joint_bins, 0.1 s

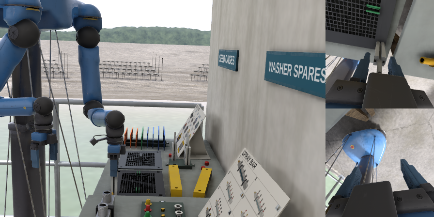R joints 0 -46 143 0 -97 0, 165 -216 995, 0 0 -100, 0 -100 0, 94. L joints -41 11 89 0 -100 66, 397 -64 940, 0 -1 -100, 42 -91 0, 44. Torso joints 831. Base. Camera 1091 -1287 1459, -36 92 -17, 93 37 4

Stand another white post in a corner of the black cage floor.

128 128 128 128 128 128 255 130 130 134 128 120 126 120 128 128 128 128
